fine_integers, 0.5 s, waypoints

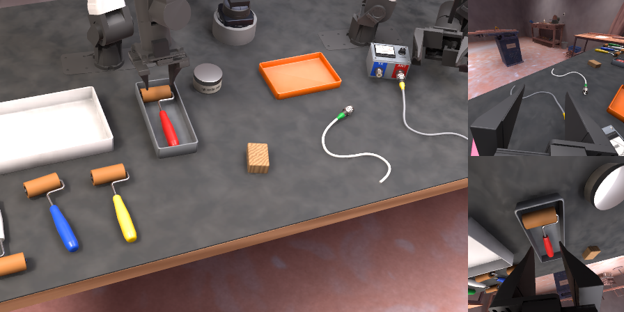R 229 -224 75, 35 10 -93, -6 99 8, 47. L 288 356 118, 82 -54 -20, -57 -80 -19, 75. Camera 1313 -458 1049, -64 25 -73, 26 96 10
22861,-22405,7522,-689,27775,1326,4741,28792,35585,11826,20900,-8580,18140,7500

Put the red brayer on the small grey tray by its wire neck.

19287,-24350,12152,-707,27824,1249,7500,28792,35585,11827,20900,-8582,18140,7500
